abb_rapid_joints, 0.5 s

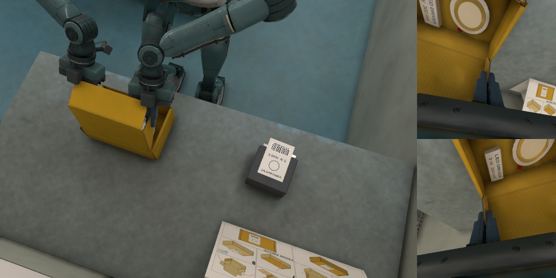R joints 128 25 -121 104 -93 64 84, 534 -102 168, 53 -5 -85, 10 99 1, 2. L joints 131 23 -126 103 -90 59 83, 539 103 168, 53 5 -85, -10 99 -1, 2. Torso joints 287. Base. Camera 838 361 1080, -31 -10 -95, -30 95 0
T_ROB_R: MoveAbsJ [127.6,25.0,-121.0,104.3,-93.0,63.6,84.2], vmax, fine, tool0;
T_ROB_R: g_MoveTo 2.3;
T_ROB_L: MoveAbsJ [130.9,22.8,-125.9,103.4,-89.8,59.1,83.4], vmax, fine, tool0;
T_ROB_L: g_MoveTo 2.4;
Set_torso [287.2];
Set_base [0.0,0.0,0.0];

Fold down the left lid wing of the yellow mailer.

T_ROB_R: MoveAbsJ [128.9,23.4,-128.3,121.8,-123.8,64.9,116.6], vmax, fine, tool0;
T_ROB_R: g_MoveTo 0.0;
T_ROB_L: MoveAbsJ [128.3,24.3,-127.6,121.2,-123.5,64.7,115.5], vmax, fine, tool0;
T_ROB_L: g_MoveTo 0.0;
Set_base [0.1,0.0,0.0];
